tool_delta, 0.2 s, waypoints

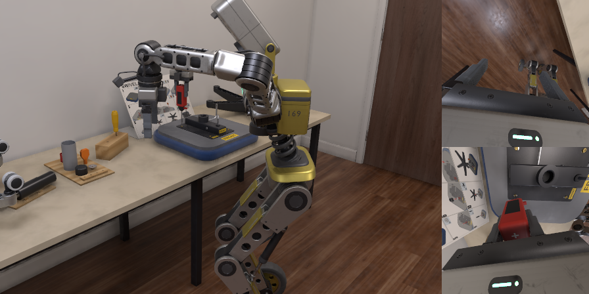R -182 625 2226, 0 100 0, 89 0 -45, 42. L -187 441 1225, 0 100 0, 0 0 100, 110. Base. Camera 1528, 1 38 93, 100 -2 0

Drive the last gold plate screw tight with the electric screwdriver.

R500499506500500500490 L501501500500500500500 B500500500
